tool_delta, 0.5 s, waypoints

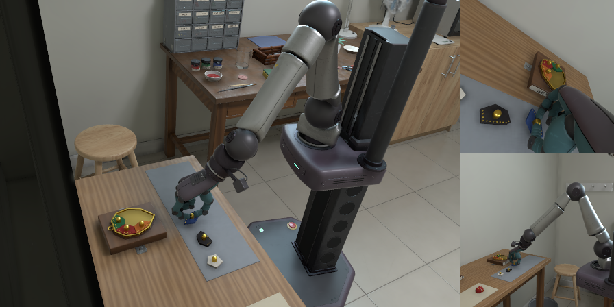R -21 707 711, 0 100 0, -96 0 -27, 1, tips 17 34 106, 19 57 108, 7 44 66, -10 40 59, -21 40 54. Camera 721, 6 57 82, 99 -11 0

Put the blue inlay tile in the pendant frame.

R480607466499500548499t501504499i501496498m500500498r500503498l500502498
